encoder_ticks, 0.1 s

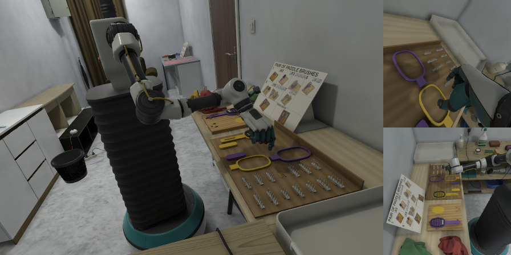R joints -5 46 94 9 -81 83, 369 -577 102, 1 0 -100, 25 -97 0, 37, tips 15 11 124, 15 82 126, 6 44 74, -10 40 66, -21 39 60. Torso joints 413. Base. Camera -71 -1140 525, 28 86 -42, 92 -36 -14
1989,2575,3120,2151,1130,2992,37,15,11,124,15,82,126,6,44,74,-10,40,66,-21,39,60,413,0,0,2048

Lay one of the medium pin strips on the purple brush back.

2070,2570,2970,2144,1090,3077,37,15,11,124,15,83,126,7,44,73,-10,40,66,-21,39,60,413,0,0,2048
